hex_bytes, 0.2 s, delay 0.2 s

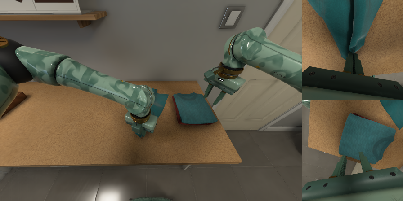R 260 307 310, -1 100 0, -57 -1 82, 37. L -37 414 208, -1 100 0, 93 1 -38, 4. Base. Head 0 46. Camera 1266, 0 72 70, 100 0 0

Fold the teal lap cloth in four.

800800800800800800A9F7507618087FE7EA858F77800800800800800
